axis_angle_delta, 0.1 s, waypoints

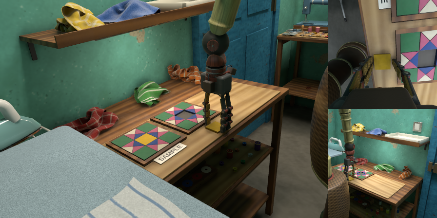R 436 235 793, 0 0 -100, 100 6 0, 63. Camera -150 893 1273, 72 -54 -43, -63 -77 -9

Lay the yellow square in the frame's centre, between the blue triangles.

position: -0.1 0.0 0.0; rotation: 0.12 -0.11 -0.99 0.5; gripper: 5.0
